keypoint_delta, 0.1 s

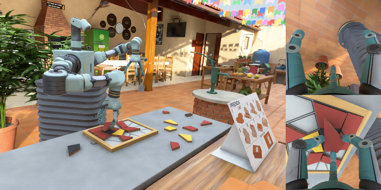R -150 389 963, -14 99 4, -51 -11 85, 49, tips 0 -33 146, 29 16 147, -28 16 147. L -55 201 1604, 0 100 0, 19 0 -98, 142, tips 0 82 147, 71 -41 147, -71 -41 147. Base. Camera 454, 1 23 97, 100 -6 0

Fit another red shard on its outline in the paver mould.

R552501574489499518496498486t500505499i492496498m507497498 L500500500 B500500500
